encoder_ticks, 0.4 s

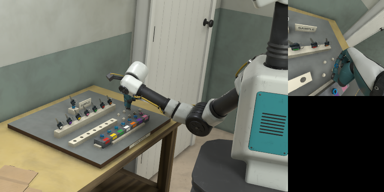R joints 32 25 77 -9 -87 56, 533 -509 65, 0 0 -100, 41 -91 0, 3, tips 17 33 106, 19 59 108, 6 44 66, -10 41 60, -22 41 54. Torso joints 342. Base. Camera 78 1024 773, 23 -90 -38, -96 -28 9
2413,2336,2920,1948,1056,2682,3,17,33,106,19,59,108,6,44,66,-10,41,60,-22,41,54,342,0,0,2048

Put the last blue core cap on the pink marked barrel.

2255,2420,3112,2039,994,2745,1,17,33,105,19,56,106,6,44,67,-10,41,60,-20,40,55,342,0,0,2048
